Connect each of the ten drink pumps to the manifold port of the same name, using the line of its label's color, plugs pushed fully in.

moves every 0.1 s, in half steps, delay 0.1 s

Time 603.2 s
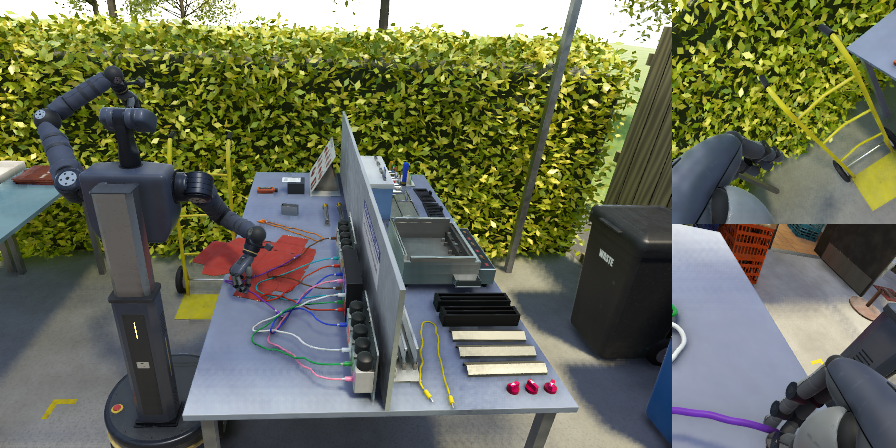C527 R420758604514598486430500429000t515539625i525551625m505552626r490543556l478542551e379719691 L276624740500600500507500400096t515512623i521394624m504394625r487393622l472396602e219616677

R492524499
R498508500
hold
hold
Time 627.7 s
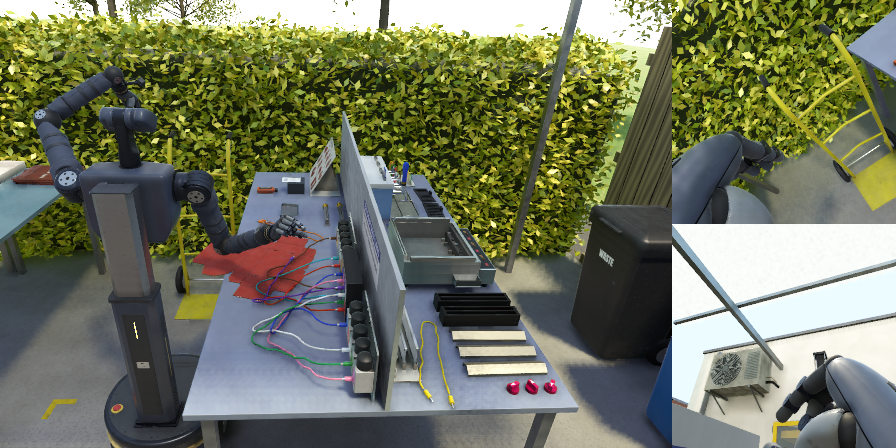C527 R478678583585507448486407466009t515529624i515565625m506543574r490541566l479539560e388738660 L276624740500600500507500400096t515512623i521394624m504394625r487393622l472396602e219616677

R535516602458450517500e479504492
R530536605466446522500e479506490
R525554604474444530500e482506489
R519570601487442540500e486504487
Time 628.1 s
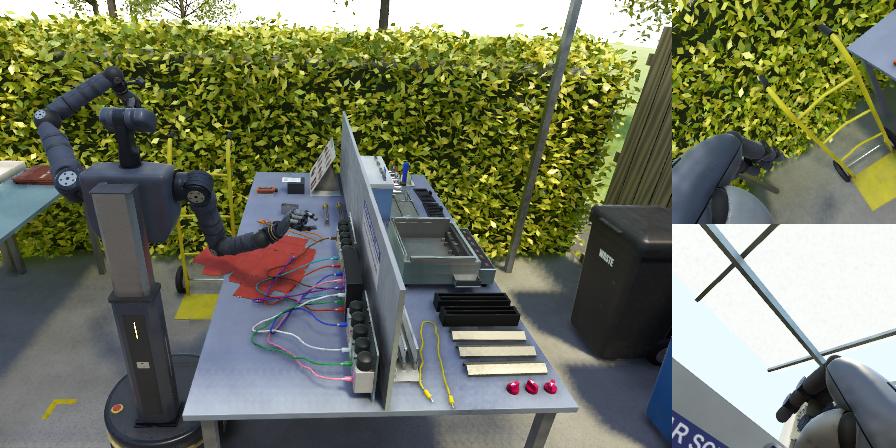C527 R487683610598509485509400498009t515529624i515565625m506543574r490541566l479539560e383739659 L276624740500600500507500400096t515512623i521394624m504394625r487393622l472396602e219616677

R509580589500444549500e492504488
R500584569509454554500e498504489
R493580550517466556500
R488570534523478555500
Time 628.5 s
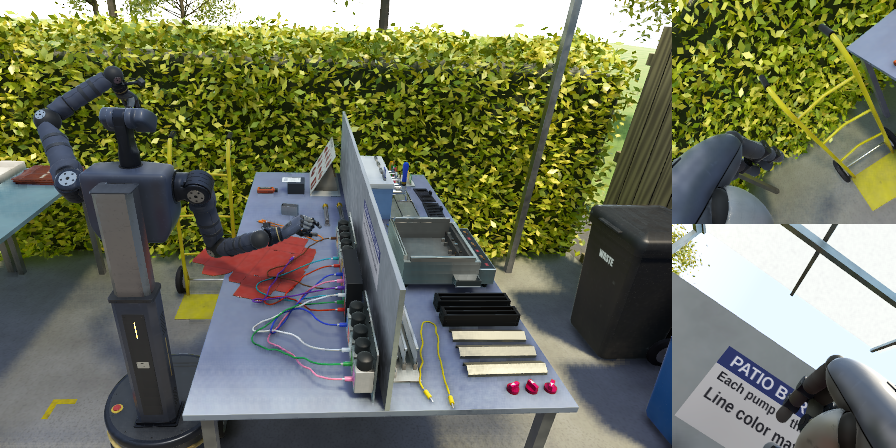C527 R488700628590540518539408507009t515529624i515565625m506543574r490541566l479539560e381740657 L276624740500600500507500400096t515512623i521394624m504394625r487393622l472396602e219616677

R484562522527488553500e507502493
R483554513527494553500e508504489
R483548505528500552500e510502490
R482544499526508547500e507500493
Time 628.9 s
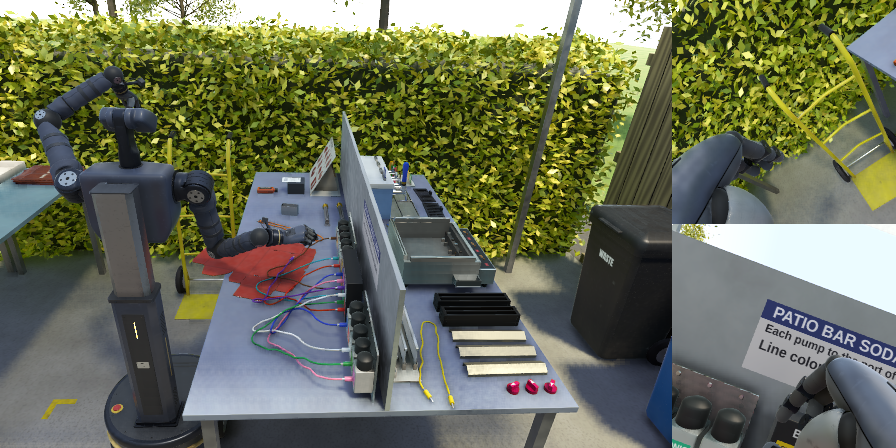C527 R483717635561569539576435496009t515529624i515565625m506543574r490541566l479539560e382740655 L276624740500600500507500400096t515512623i521394624m504394625r487393622l472396602e219616677

R481540495525512545500e507502495
R481534495523514541500e507502495
R483530493522518536500e507500495
R483526491518518534500e505500497
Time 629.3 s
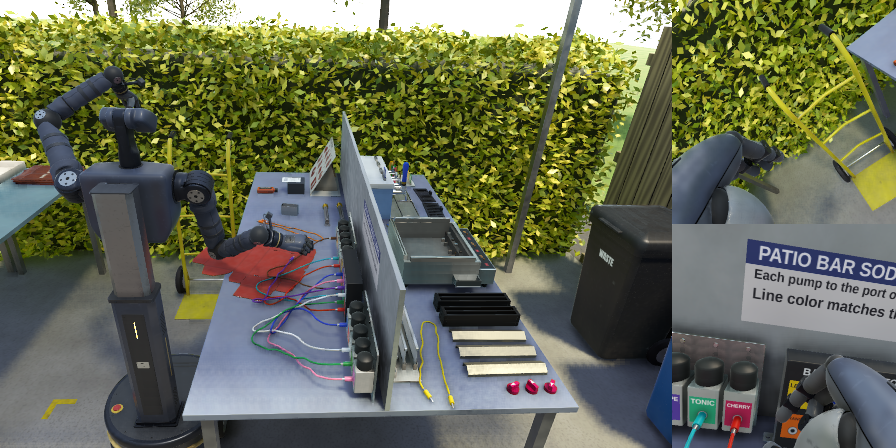C527 R478726634541577548591465478009t515529624i515565625m506543574r490541566l479539560e383740654 L276624740500600500507500400096t515512623i521394624m504394625r487393622l472396602e219616677

R484522489517518529500e507500495
R486518489514516525500e505500497
R487516492512514522500e505500497
R489512494509514518500e503500496
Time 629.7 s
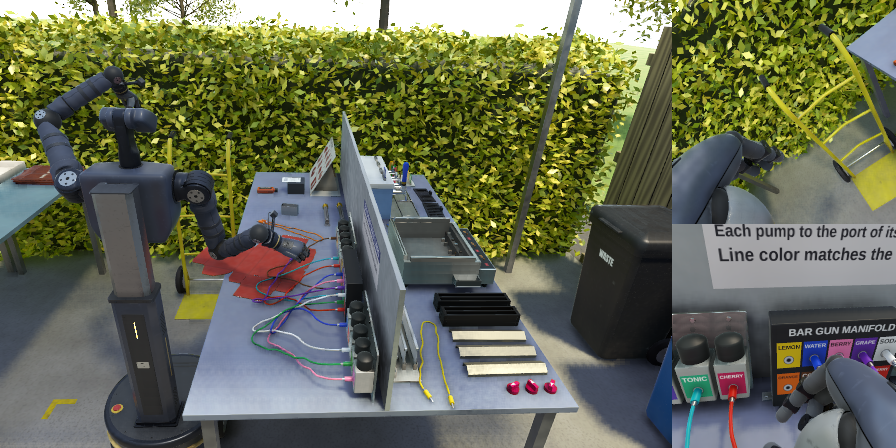C527 R474731632531579553592489463009t515529624i515565625m506543574r490541566l479539560e384740653 L276624740500600500507500400096t515512623i521394624m504394625r487393622l472396602e219616677

R493510495506510513500e502502498
R495506495505506509500e502500498
R496504497503504505500
hold
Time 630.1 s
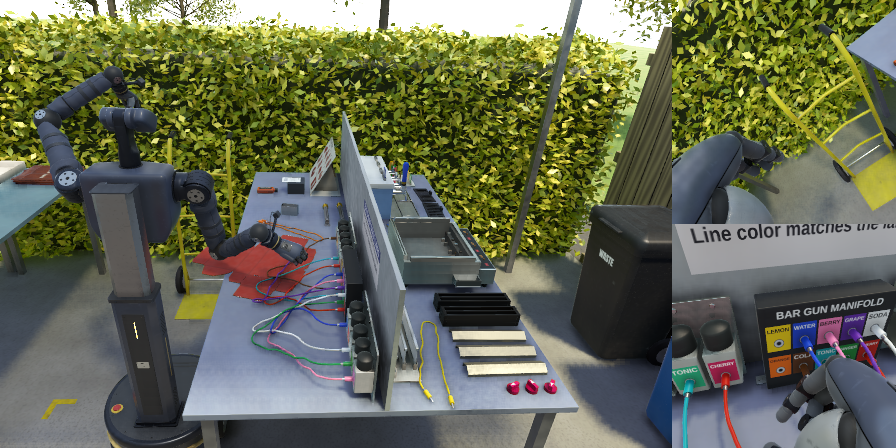C527 R473733631527579555590499456009t515529624i515565625m506543574r490541566l479539560e385740653 L276624740500600500507500400096t515512623i521394624m504394625r487393622l472396602e219616677

R500500500
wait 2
B501500500
B508500500
B521500500
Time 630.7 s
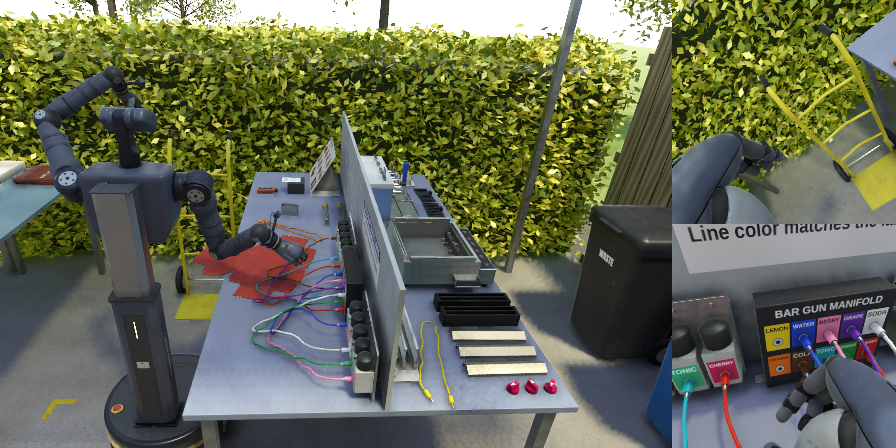C527 R473733631527579555590500456009t515529624i515565625m506543574r490541566l479539560e384740653 L276624740500600500507500400096t515512623i521394624m504394625r487393622l472396602e219616677

B535500500
B546500500
B554500500
B557500500
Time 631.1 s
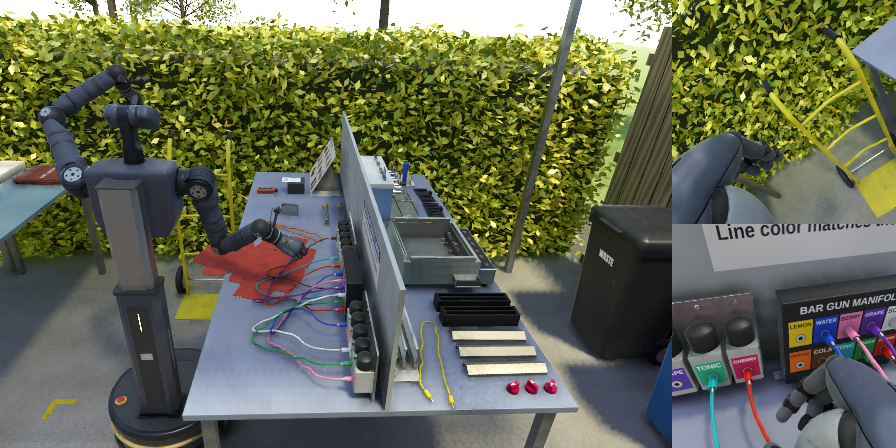C527 R472733644527579556590500456009t515529624i515565625m506543574r490541566l479539560e384740667 L276624754500600500507500400096t515512623i521394624m504394625r487393622l472396602e218616691

B556500500
B551500500
B543500500
B531500500
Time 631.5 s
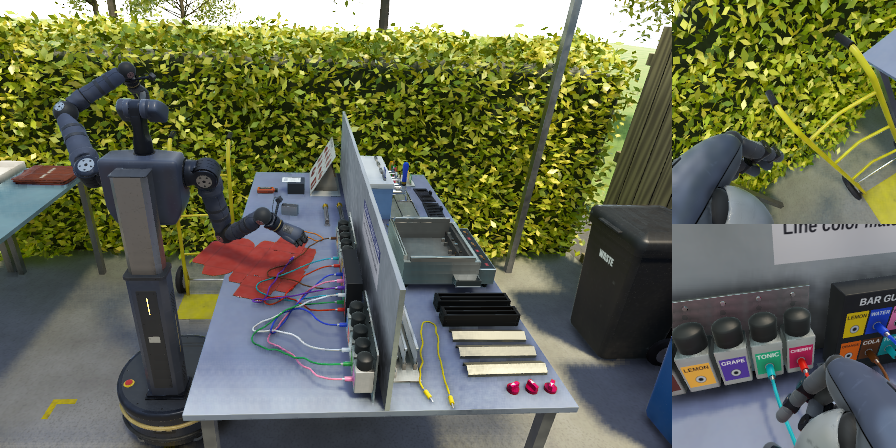C527 R470733670527579555590500456009t515529624i515565625m506543574r490541566l479539560e382740692 L274624780500600500507500400096t515512623i521394624m504394625r487393622l472396602e216616716

B516500500
hold
hold
hold
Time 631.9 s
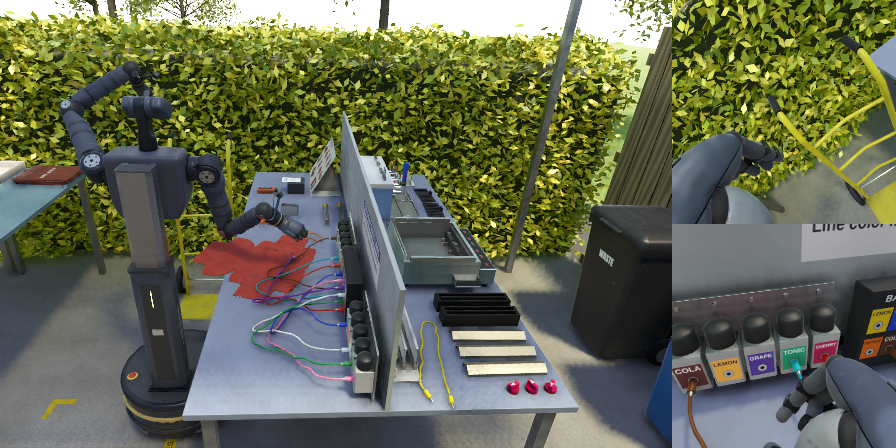C527 R469733679527579555590500456009t515529624i515565625m506543574r490541566l479539560e381740701 L273625789500600499507499400096t515512623i521394624m504394625r487393622l472396602e216616725

L500500502
hold
hold
hold
